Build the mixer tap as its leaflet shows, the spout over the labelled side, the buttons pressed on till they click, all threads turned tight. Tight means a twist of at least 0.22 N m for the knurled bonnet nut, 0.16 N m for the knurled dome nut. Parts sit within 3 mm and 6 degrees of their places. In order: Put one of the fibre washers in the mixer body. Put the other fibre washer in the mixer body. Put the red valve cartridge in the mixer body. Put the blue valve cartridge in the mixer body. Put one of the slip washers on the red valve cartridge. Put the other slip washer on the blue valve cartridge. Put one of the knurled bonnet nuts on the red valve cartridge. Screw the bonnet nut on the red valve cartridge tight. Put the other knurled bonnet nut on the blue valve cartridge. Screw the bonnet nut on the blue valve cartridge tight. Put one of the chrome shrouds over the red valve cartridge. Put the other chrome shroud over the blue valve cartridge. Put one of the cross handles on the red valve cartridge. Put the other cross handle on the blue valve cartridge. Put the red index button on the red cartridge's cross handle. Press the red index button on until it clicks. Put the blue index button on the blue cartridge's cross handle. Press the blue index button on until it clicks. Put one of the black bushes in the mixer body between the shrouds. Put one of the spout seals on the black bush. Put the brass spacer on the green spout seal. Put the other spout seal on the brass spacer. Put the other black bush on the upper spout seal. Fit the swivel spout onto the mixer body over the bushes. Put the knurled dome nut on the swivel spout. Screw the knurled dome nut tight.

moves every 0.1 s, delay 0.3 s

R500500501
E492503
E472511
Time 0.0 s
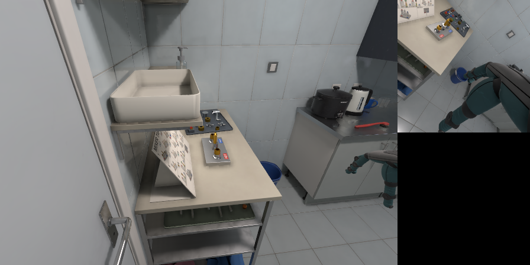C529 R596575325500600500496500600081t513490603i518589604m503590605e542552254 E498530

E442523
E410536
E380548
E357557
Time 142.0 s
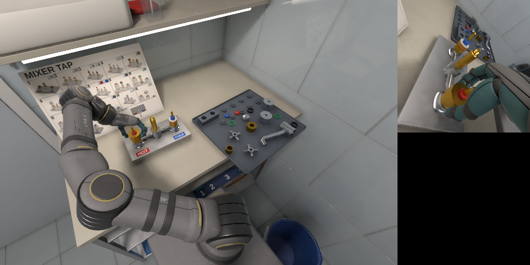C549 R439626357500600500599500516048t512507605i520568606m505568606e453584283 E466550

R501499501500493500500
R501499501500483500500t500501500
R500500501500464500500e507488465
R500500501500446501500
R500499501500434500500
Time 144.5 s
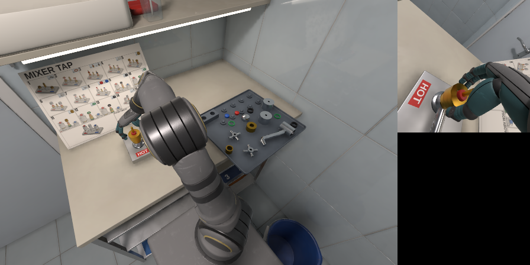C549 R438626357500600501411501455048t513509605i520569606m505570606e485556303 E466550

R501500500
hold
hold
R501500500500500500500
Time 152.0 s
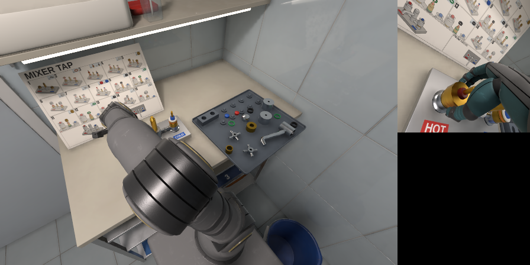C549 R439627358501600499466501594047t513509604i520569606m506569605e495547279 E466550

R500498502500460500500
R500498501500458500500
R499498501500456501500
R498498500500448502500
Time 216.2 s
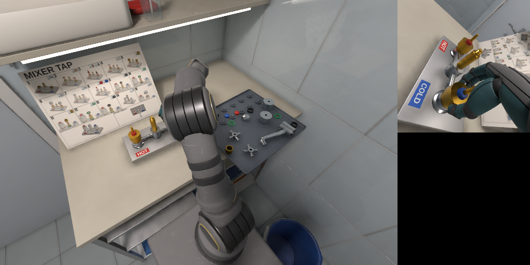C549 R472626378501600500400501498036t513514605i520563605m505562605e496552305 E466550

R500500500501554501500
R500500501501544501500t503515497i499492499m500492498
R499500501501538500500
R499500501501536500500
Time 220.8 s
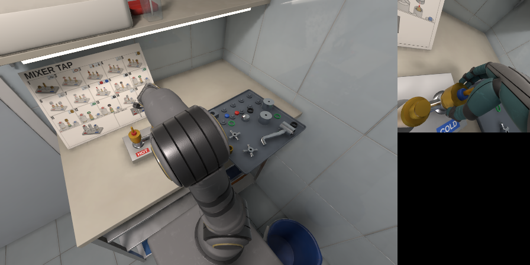C549 R472627378500600499520501598047t512509604i520569605m506569605e500546288 E466550

R500499501501464500500
R501499502500464500500
R500499501500463500500
R499499501501462500500
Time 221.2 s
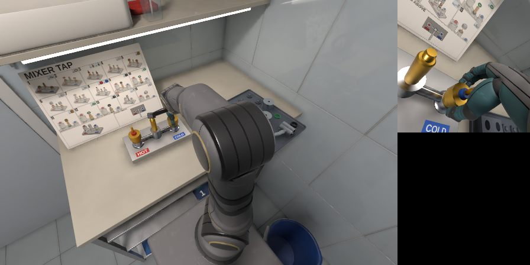C549 R472627377500600499469501595047t512509604i520569605m506569605e508545288 E466550

R498499501501459501500
R498499501501450501500
R498499501500439501500
R499499501501431501500
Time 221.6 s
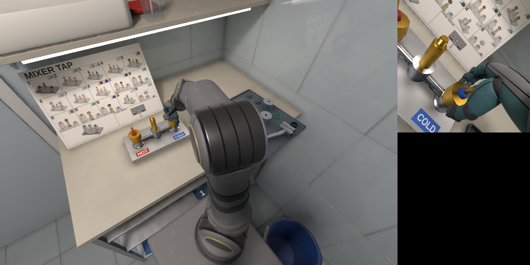C549 R472627377501600499433501574047t512509604i520569605m506569605e506546291 E466550

R499499501500429502500
R501500500500435502500e478529549
R501501499499444501500
R501501499499454500500
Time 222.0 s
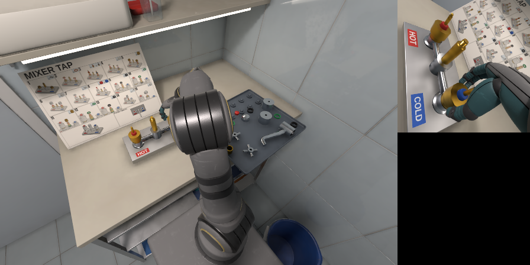C549 R472626378501600501401501512047t512509604i520569605m506569605e497552305 E466550

R500500499499463500500
R500500499499476500500
hold
hold
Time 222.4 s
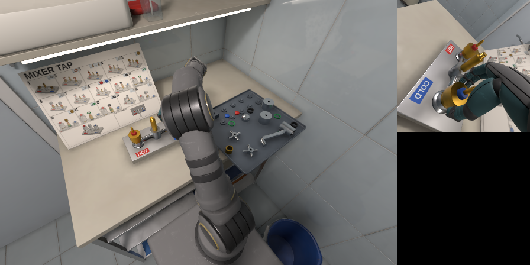C549 R472626378500600500410500455047t512509604i520569605m506569605e492560317 E466550

hold
Rt500501500i500499500m500499500
Rt500505500i500495500m500495500
hold
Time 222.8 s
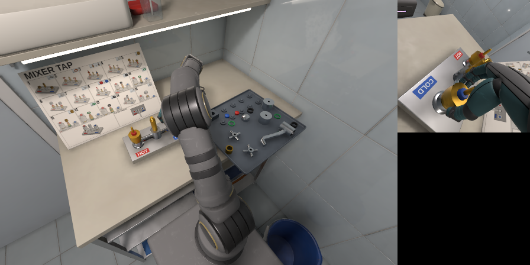C549 R472626377500600499416500446047t512509604i520569605m506569605e492562318 E466550

Rt500505500i500495500m500495500
Rt500499500i500495500m500495500
Ri500495500m500495500
Ri500500499m500497500
Rt501512499i499496499m500496499
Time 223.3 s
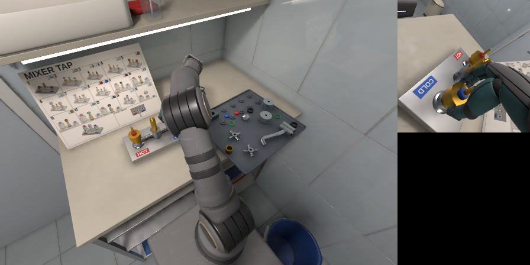C549 R472626377500600499416500446039t512512605i520563605m506563605e492562318 E466550

Rt502524495i499492498m499493497
Rt503530492i499487497m499489495
Rt502524494i499489498m499490496
R500499500t502518497i499491499m500492498
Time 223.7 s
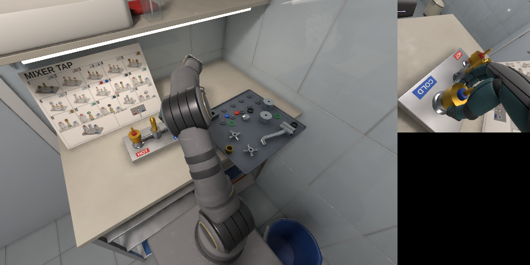C549 R472626377500600499416500446037t512513604i520562605m506562605e492562318 E466550

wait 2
Ri499491498
R500500500500505500500
R500500500500513500500
R500500501501529500500
R500500501501547500500
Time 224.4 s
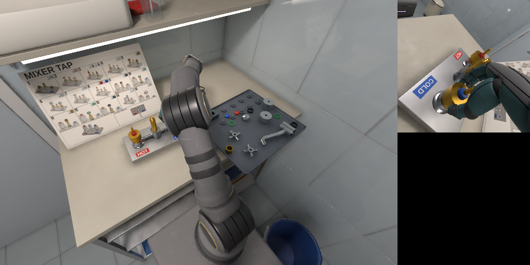C549 R472626377500600499415500447036t512513605i520562605m505562605e492561318 E466550

R500499501500562500500e513471455
R500499501500570500500
R500500501500572501500t502521495
R501500501500572500500t503524494i498490498m500491497
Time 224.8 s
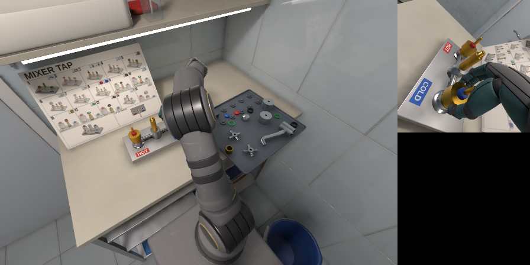C549 R472626378500600500401501489036t512513605i520562605m505561605e495555310 E466550

R501500500500565500500t503526493i498488497m500490496
R501500501501554500500t503527493m500488496
R500500501501543500500t503526493i499486497
R500500501501538500500m499487496
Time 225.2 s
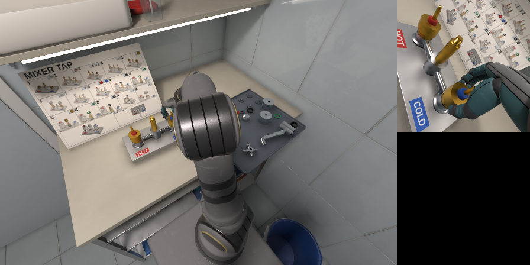C549 R472626378501600499423501564035t512514604i520562605m506562605e503547293 E466550

R499500501501536500500
R499500501501536500500
R499500501501536500500
R500499502501537499500e480501497
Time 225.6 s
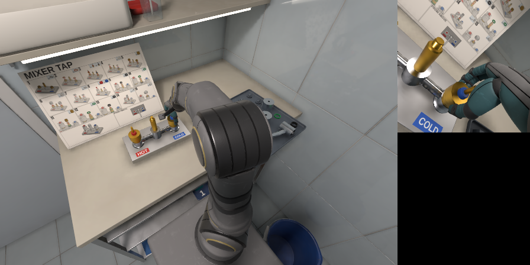C549 R472626378500600499462501592035t511515604i521562605m505562605e508545288 E466550

R500499502501545499500t506525493
R501499502500556498500
R501499502501559498500
R500499501501554498500
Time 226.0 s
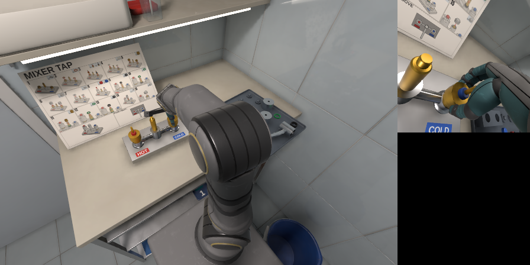C549 R472627378499600499503501600035t510515604i521562605m505562605e504545288 E466550

R500499501501547499500
R500499501500543499500t507527493m500488496
R501500501499536499500
R501500500499527499500
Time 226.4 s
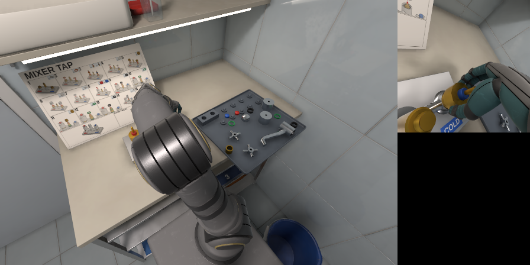C549 R472627378499600501561500580035t509514604i521561605m505562605e485551287 E466550

R502500499499519500500t509526493i497489497
R502500499500515500500
R501499500500498500500t511526493m498486495
hold
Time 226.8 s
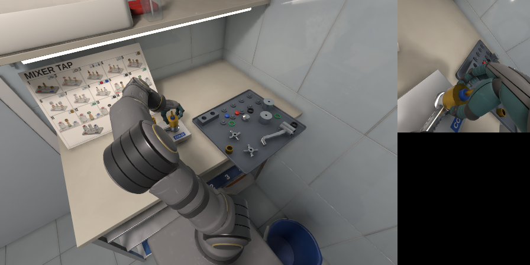C550 R475630376500600500584500555034t508514604i521560605m507563605e480560288 E466550

hold
hold
hold
Rt508522495i498491498m499489497
